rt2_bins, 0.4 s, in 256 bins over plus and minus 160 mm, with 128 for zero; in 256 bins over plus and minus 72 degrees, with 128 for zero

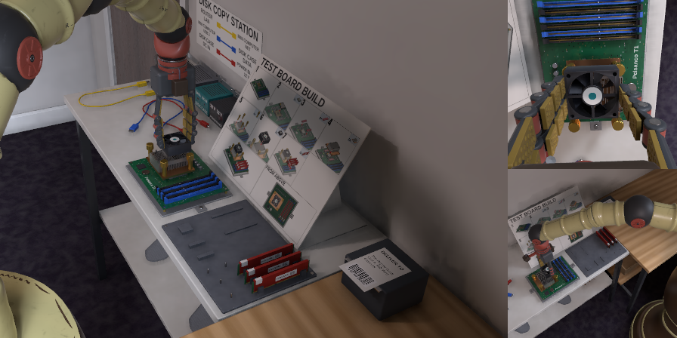R 621 517 113, -1 0 -100, -100 9 1, 58. Camera 42 -562 830, 51 67 -55, 81 -58 4

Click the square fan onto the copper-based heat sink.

0 128 144 114 128 128 129 162
